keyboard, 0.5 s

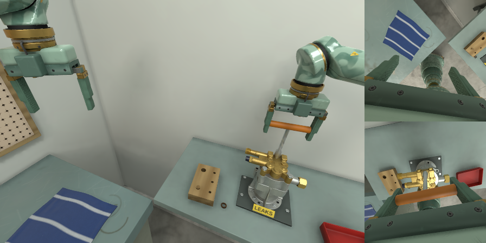R 309 296 407, -1 100 0, 94 1 -33, 104. L -269 174 340, 0 100 0, 99 0 11, 110. Base. Camera 1413, 0 54 84, 100 0 0

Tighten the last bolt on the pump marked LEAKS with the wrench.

R> e57 x10
